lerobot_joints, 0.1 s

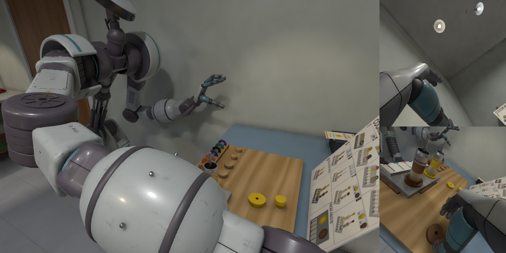R joints 112 42 -99 45 133 -84 -104, 838 -410 74, -1 0 -100, -18 98 0, 68, tips 21 13 153, 34 102 155, 9 103 155. L joints -9 13 17 141 12 21 5, 477 313 249, 100 -1 -2, -2 9 -100, 119, tips 21 14 152, 30 -130 154, 6 -130 154. Torso joints 422. Base. Camera 876 -690 543, -47 79 -40, 87 49 -5
{"right_j1.pos": 111.9, "right_j2.pos": 42.2, "right_j3.pos": -99.2, "right_j4.pos": 45.5, "right_j5.pos": 132.8, "right_j6.pos": -84.4, "right_j7.pos": -103.6, "right_grip.pos": 57, "right_thumb_x.pos": 21.1, "right_thumb_y.pos": 13.4, "right_thumb_z.pos": 153.4, "right_index_x.pos": 33.6, "right_index_y.pos": 101.7, "right_index_z.pos": 154.5, "right_middle_x.pos": 9.0, "right_middle_y.pos": 102.6, "right_middle_z.pos": 154.5, "left_j1.pos": -9.2, "left_j2.pos": 13.4, "left_j3.pos": 17.1, "left_j4.pos": 141.0, "left_j5.pos": 12.1, "left_j6.pos": 20.9, "left_j7.pos": 5.1, "left_grip.pos": 100, "left_thumb_x.pos": 21.4, "left_thumb_y.pos": 13.6, "left_thumb_z.pos": 151.9, "left_index_x.pos": 29.9, "left_index_y.pos": -129.7, "left_index_z.pos": 153.6, "left_middle_x.pos": 5.8, "left_middle_y.pos": -130.2, "left_middle_z.pos": 154.5, "t1.pos": 421.8, "forward.pos": 0.0, "left.pos": 0.0, "turn_left.pos": 0.0}

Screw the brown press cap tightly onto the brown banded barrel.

{"right_j1.pos": 110.0, "right_j2.pos": 41.2, "right_j3.pos": -98.5, "right_j4.pos": 43.0, "right_j5.pos": 132.5, "right_j6.pos": -84.3, "right_j7.pos": -105.4, "right_grip.pos": 58, "right_thumb_x.pos": 20.9, "right_thumb_y.pos": 13.3, "right_thumb_z.pos": 153.4, "right_index_x.pos": 33.6, "right_index_y.pos": 101.7, "right_index_z.pos": 154.5, "right_middle_x.pos": 9.0, "right_middle_y.pos": 102.7, "right_middle_z.pos": 154.6, "left_j1.pos": -9.2, "left_j2.pos": 13.4, "left_j3.pos": 17.1, "left_j4.pos": 141.0, "left_j5.pos": 12.1, "left_j6.pos": 20.9, "left_j7.pos": 5.1, "left_grip.pos": 100, "left_thumb_x.pos": 21.4, "left_thumb_y.pos": 13.5, "left_thumb_z.pos": 151.9, "left_index_x.pos": 29.9, "left_index_y.pos": -129.6, "left_index_z.pos": 153.6, "left_middle_x.pos": 5.8, "left_middle_y.pos": -130.1, "left_middle_z.pos": 154.5, "t1.pos": 421.6, "forward.pos": 0.0, "left.pos": 0.0, "turn_left.pos": 0.0}
